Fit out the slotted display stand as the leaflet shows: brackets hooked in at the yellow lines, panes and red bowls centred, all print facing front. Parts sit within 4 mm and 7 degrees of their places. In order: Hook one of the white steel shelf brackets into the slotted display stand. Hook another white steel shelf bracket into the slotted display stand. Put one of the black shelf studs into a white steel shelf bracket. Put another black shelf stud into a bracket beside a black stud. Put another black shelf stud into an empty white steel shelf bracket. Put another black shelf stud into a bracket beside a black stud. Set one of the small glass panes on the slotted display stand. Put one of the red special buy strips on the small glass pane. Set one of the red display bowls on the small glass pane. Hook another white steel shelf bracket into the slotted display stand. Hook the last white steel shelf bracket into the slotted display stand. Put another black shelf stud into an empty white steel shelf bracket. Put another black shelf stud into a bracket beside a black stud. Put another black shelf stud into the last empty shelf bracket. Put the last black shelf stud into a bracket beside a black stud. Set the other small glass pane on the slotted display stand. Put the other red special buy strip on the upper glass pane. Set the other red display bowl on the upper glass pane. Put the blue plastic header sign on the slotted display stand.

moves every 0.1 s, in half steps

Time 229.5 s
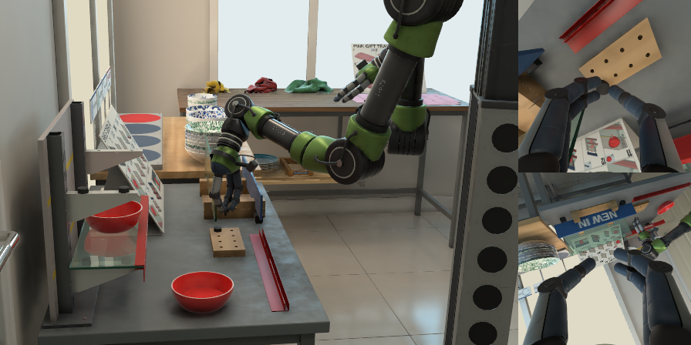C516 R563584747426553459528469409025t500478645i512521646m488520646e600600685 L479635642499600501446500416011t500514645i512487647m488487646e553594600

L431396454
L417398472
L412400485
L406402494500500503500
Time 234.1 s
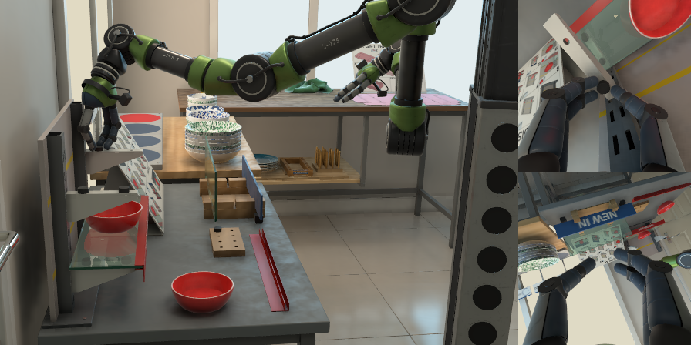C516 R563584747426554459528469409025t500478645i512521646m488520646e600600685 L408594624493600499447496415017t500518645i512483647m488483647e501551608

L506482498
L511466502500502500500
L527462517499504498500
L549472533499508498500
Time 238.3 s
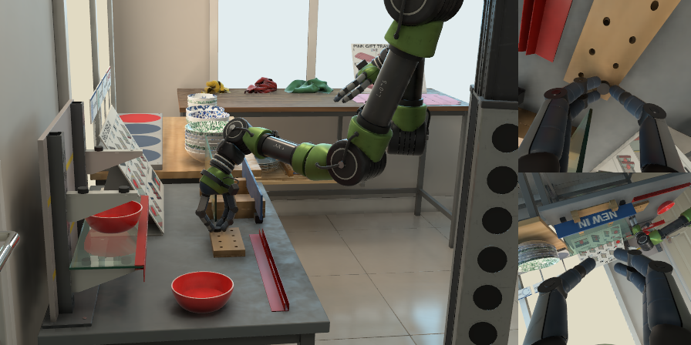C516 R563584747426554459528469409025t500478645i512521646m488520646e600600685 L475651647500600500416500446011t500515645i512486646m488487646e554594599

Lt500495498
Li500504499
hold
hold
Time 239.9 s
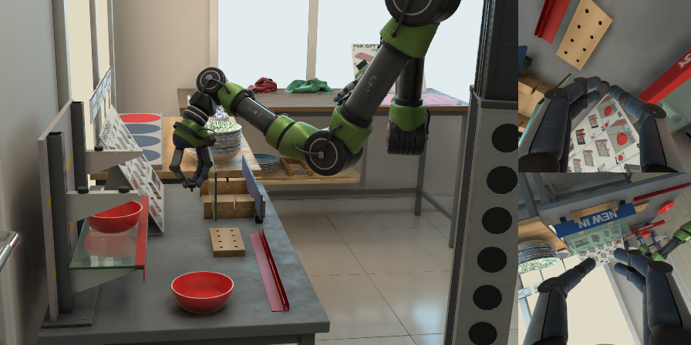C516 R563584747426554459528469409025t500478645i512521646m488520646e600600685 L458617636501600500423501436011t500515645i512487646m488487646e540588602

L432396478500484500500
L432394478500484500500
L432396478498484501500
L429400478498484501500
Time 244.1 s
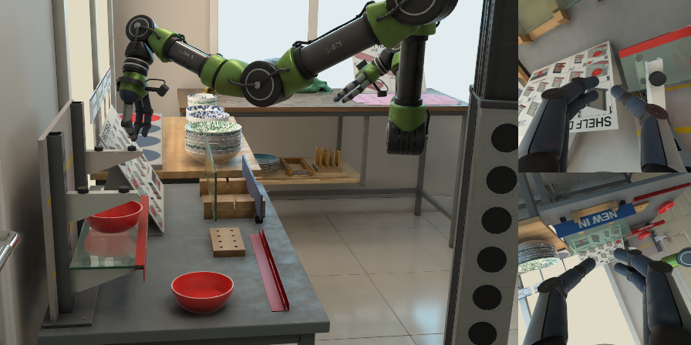C516 R563584747426554459528469409025t500478645i512521646m488520646e600600685 L426593647501598518473517405016t500517645i512484647m488484646e506554615

L510538564520458493500
L514536562518458494500
L514534559517458493500
L518530559517458493500
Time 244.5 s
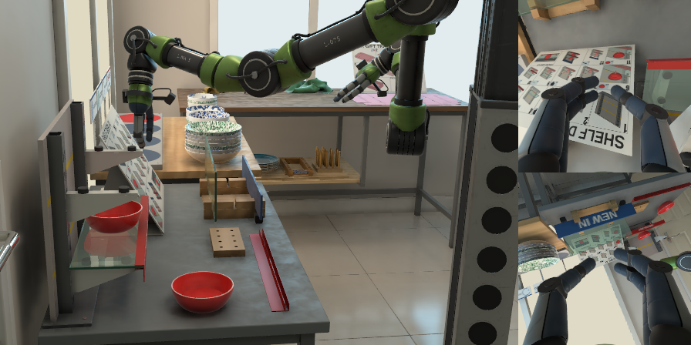C516 R563584747426554459528469409025t500478645i512521646m488520646e600600685 L428600659498596528499528404016t500517645i512484647m488484646e505549618

L522526556517458493500
L526524555517456493500
L526522553516456491500
L528522551514458489500
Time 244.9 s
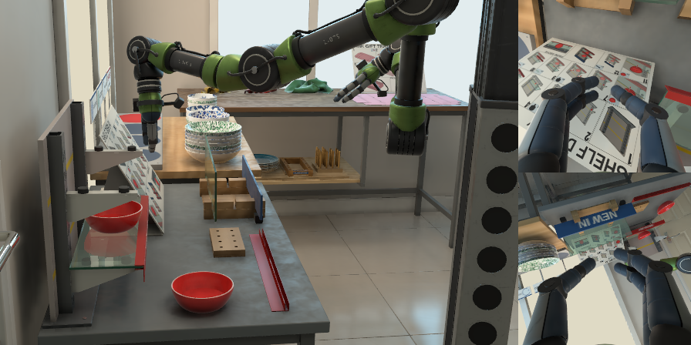C516 R563584747426554459528469409025t500478645i512521646m488520646e600600685 L432604670494593537525537410016t500517645i512484647m488484646e505547620

L529518553514458489500
L531518552513458491500
L532514551513456491500
L533512548512456489500
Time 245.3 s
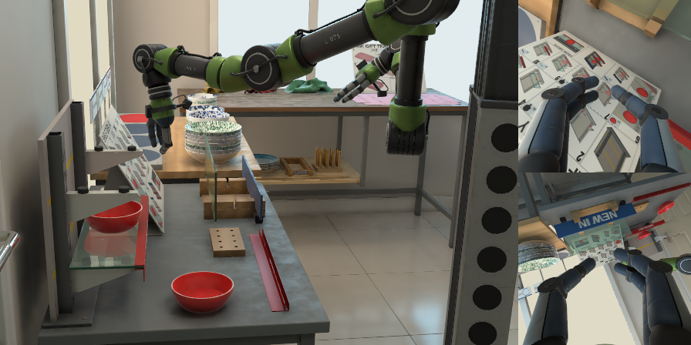C516 R563584747426554459528469409025t500478645i512521646m488520646e600600685 L436608680489590541549541423016t500517645i512484647m488484646e507548623

L536510548512458486500
L536506545511458484500
L536504545510458483500
L538500544507458482500
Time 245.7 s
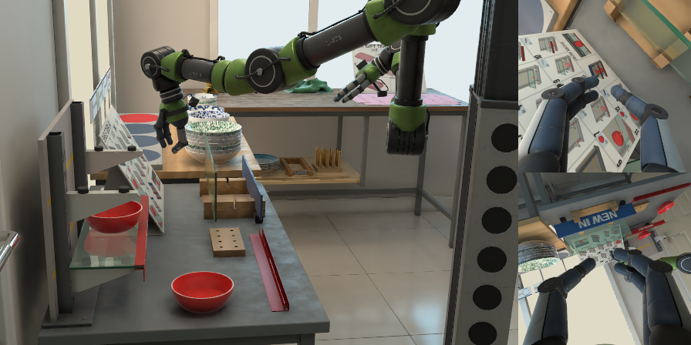C516 R563584747426554459528469409025t500478645i512521646m488520646e600600685 L442609689486589544571540442016t500517645i512484647m488484646e509549625

L539498543507458482500
L542496541507458482500
L543496538506458481500
L545494537507460480500
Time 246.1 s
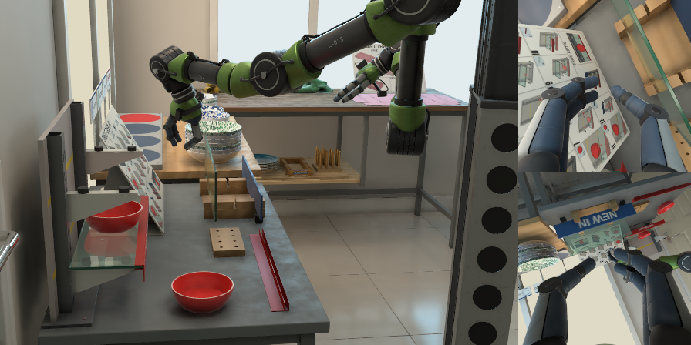C516 R563584747426554459528469409025t500478645i512521646m488520646e600600685 L449609697484589543587533464016t500517645i512484647m488484646e512552627

L546490536507460480500
L549488533506460481500
L551488532505458479500
L551488529505460479500
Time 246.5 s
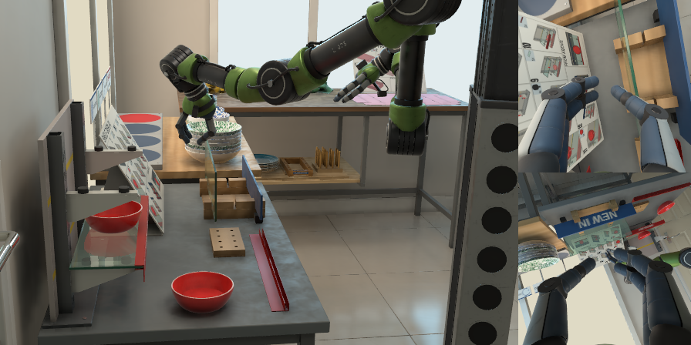C516 R563584747426554459528469409025t500478645i512521646m488520646e600600685 L457608703484590542597523488016t500517645i512484647m488484646e516557627

L551492529506460478500
L548500524506464481500
L540510520505468484500
L529522513504478489500
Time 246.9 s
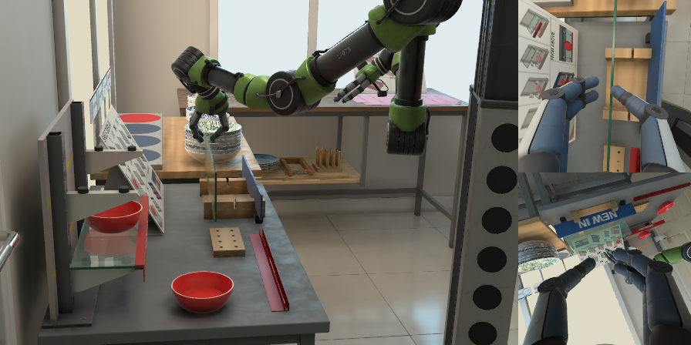C516 R563584747426554459528469409025t500478645i512521646m488520646e600600685 L465608708485590540599511511016t500517645i512484647m488484646e521562627

L516530505502488493500
L508528501
hold
hold
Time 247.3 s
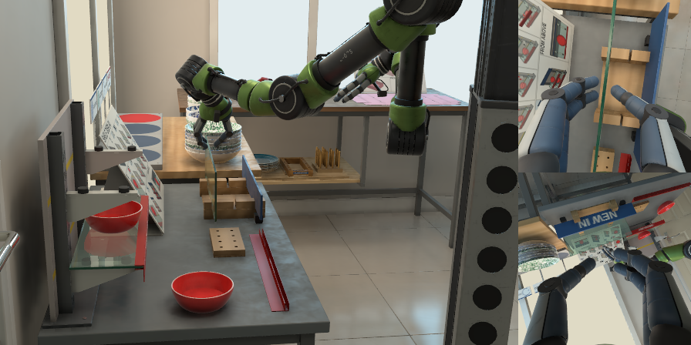C516 R563584747426554459528469409025t500478645i512521646m488520646e600600685 L467613709486590540598508517016t500517645i512484647m488484646e522564626

L502500496
hold
hold
hold
L500514497
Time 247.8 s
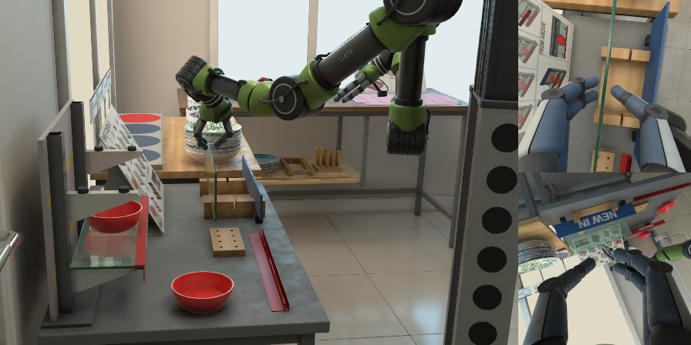C516 R563584747426554459528469409025t500478645i512521646m488520646e600600685 L467613709486590541598508517016t500517645i512484647m488484646e522564626

L498532497
L498556497
L500572497
L502580499
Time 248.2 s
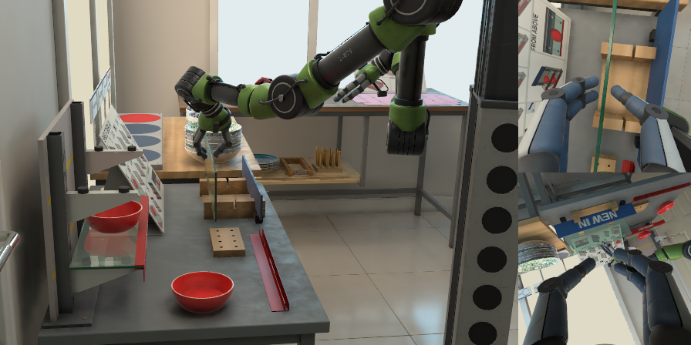C516 R563584747426554459528469409025t500478645i512521646m488520646e600600685 L467621709486590540598508517016t500517645i512484647m488484646e522564626

L502576499
L503560498
L503544498
L502524496
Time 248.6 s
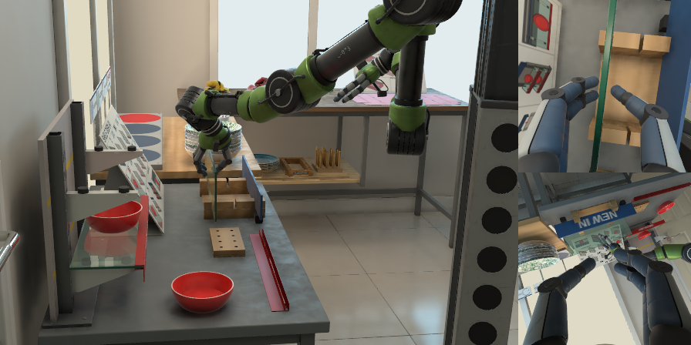C516 R563584747426554459528469409025t500478645i512521646m488520646e600600685 L467633709486590541598508517016t500517645i512484647m488484646e520561628

hold
hold
Lt500497500i500504500m500503500
Lt500496500i500505500m500504500
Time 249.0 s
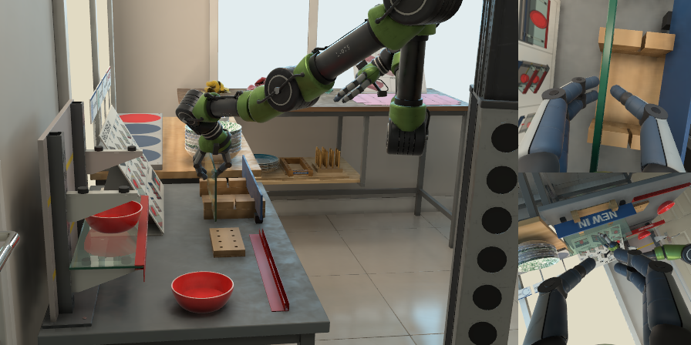C516 R563584747426554459528469409025t500478645i512521646m488520646e600600685 L467635709486590541598508517014t500516645i512485647m488485646e520560628

Li500505500m500504500
Lt500496500i500505500m500504500
Lt500496500i500505500m500504500
Lt500496500i500505500m500504500
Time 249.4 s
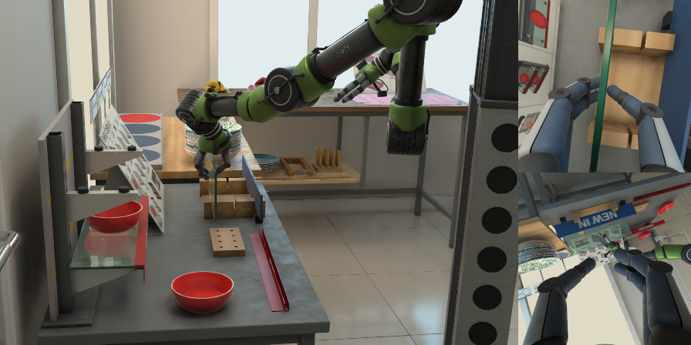C516 R563584747426554459528469409025t500478645i512521646m488520646e600600685 L467635709486590541598508517004t500512645i512491647m488490646e520560628

Lt500496500i500505500m500504500
Lt500501500i500500499m500505500
Lt500495498i500505498m500504499
Lt500484492i500513494m500511495
Lt500475485i500520490m500517490
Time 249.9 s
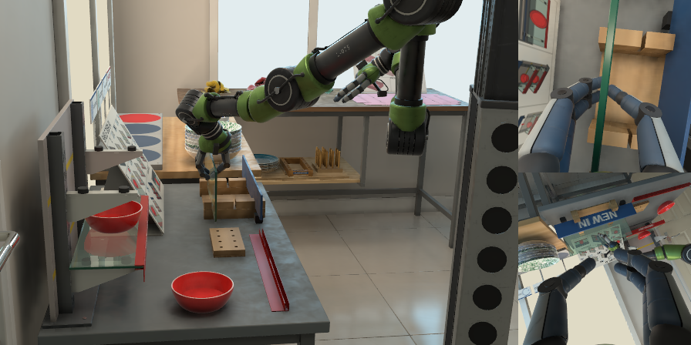C516 R563584747426554459528469409025t500478645i512521646m488520646e600600685 L467635709486590541598508517000t500510645i512493646m488493647e520560628

Lt500474484i500521489m500520489
Lt500475485i500521489
L503496498
Lm500520489
Lt500476486
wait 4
L503494498
hold
hold
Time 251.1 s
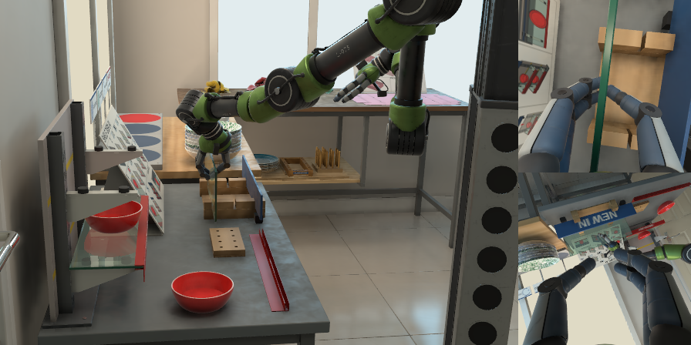C516 R563584747426554459528469409025t500478645i512521646m488520646e600600685 L467635709486590540598508517000t500509644i512493646m488493646e520560628

hold
L503474498
L502454496
L502432496
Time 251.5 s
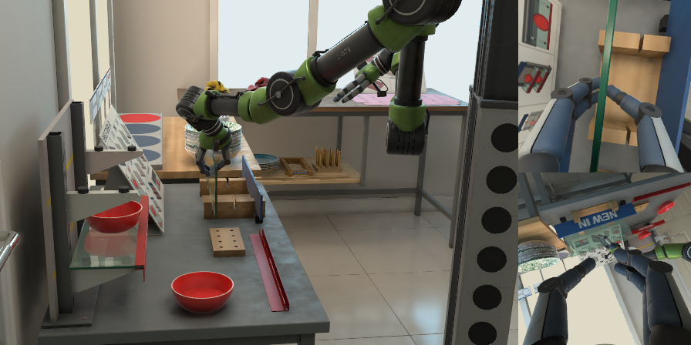C516 R563584747426554459528469409025t500478645i512521646m488520646e600600685 L467631709486590540598508517000t500509644i512493646m488493646e521562627

L500426490502500503500
L496424471501500512500
L488430450500502520500
L485438422498502531500
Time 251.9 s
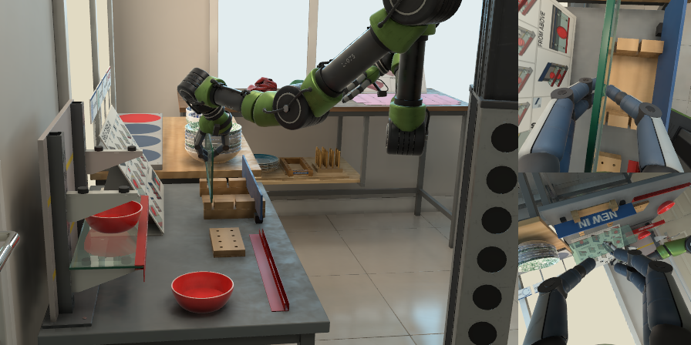C516 R563584747426554459528469409025t500478645i512521646m488520646e600600685 L465619704479589541597515516000t500509644i512493646m488493646e525569623

L483444403498502538500
L485450389499502546500
L487450388497502547500
L488454387497502547500
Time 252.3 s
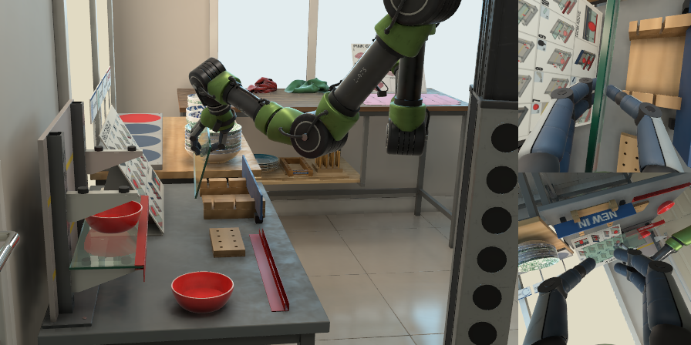C516 R563584747426554459528469409025t500478645i512521646m488520646e600600685 L462611685457581540590541515000t500509644i512493646m488493646e534582611

L490454386497502547500
L490454386497502547500
L491452383497502547500
L491452383497500547500
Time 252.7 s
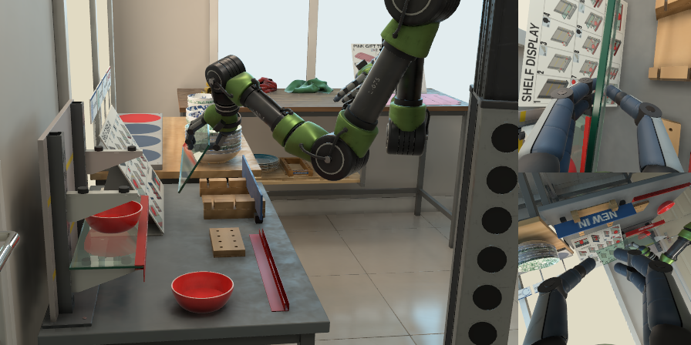C516 R563584747426554459528469409025t500478645i512521646m488520646e600600685 L460603665437567540576564513000t500509644i512493646m488493646e545591599

L493452383497500547500
L493450383496500548500
L493450383496500548500
L492450382496500548500
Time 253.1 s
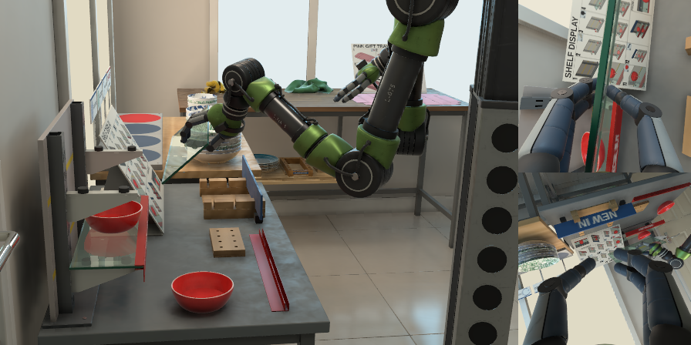C516 R563584747426554459528469409025t500478645i512521646m488520646e600600685 L458595645421547539555583511000t500509644i512493646m488493646e557597588

L492450382496500548500
L490452378494498546500
L485454379493496548500
L476462376492496546500
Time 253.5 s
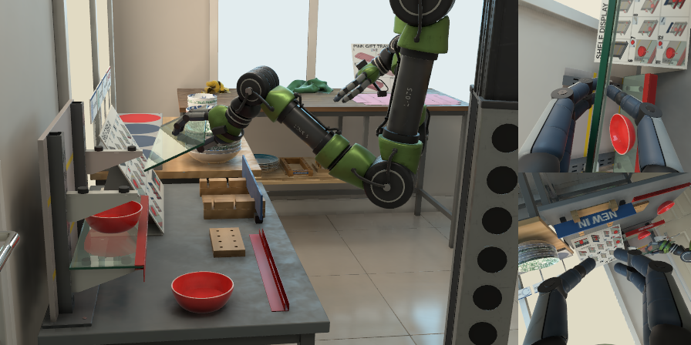C516 R563584746426554459528469409025t500478645i512521646m488520646e600600685 L455586624410524537529595508000t500509644i512493646m488493646e569599580

L467470378492494546500
L460480375493494545500
L456490376494492542500
L452500381497492540500
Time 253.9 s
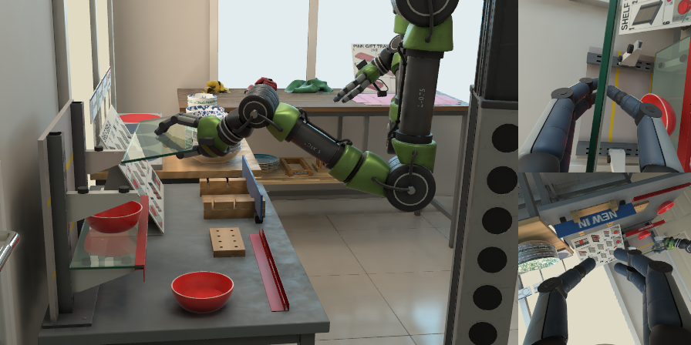C516 R563584746426554459528469409025t500478645i512521646m488520646e600600685 L447583602406502534503600504000t500509644i512494646m488493646e577600577

L449510391498492534500
L443520416501492524500
L437526442502494516500
L436528467
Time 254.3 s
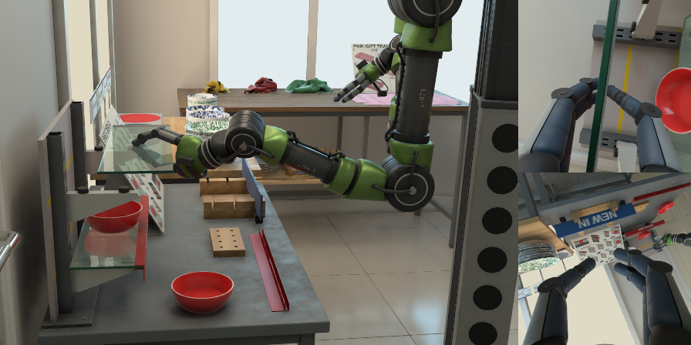C516 R563584746426554459528470409025t500478645i512521646m488520646e600600685 L437587588406488531489599503000t500509644i512494646m488493646e575600577

L440528482
L450524492
L465518496
L482510499
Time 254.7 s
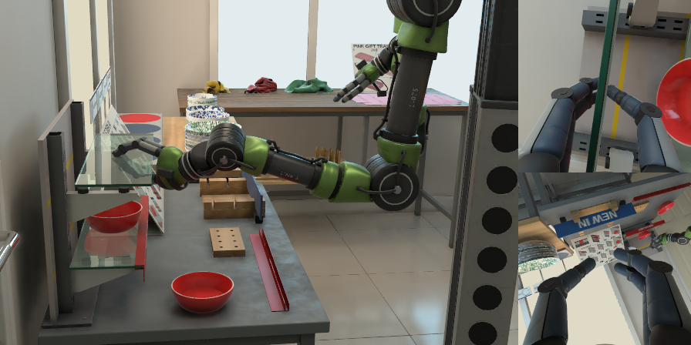C516 R563584746426554459528470409025t500478645i512521646m488520646e600600685 L428592586406487530488599504000t500509644i512494646m488493646e568599576

hold
L500496500
hold
hold
Lt500476487m500520488
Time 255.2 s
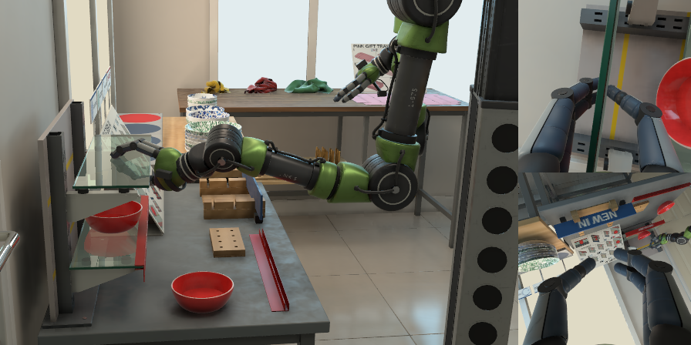C516 R563584746426554459528470409025t500478645i512521646m488520646e600600685 L428592586405488530488599504000t500509644i512494646m488493646e567599576

hold
L501496502
hold
hold
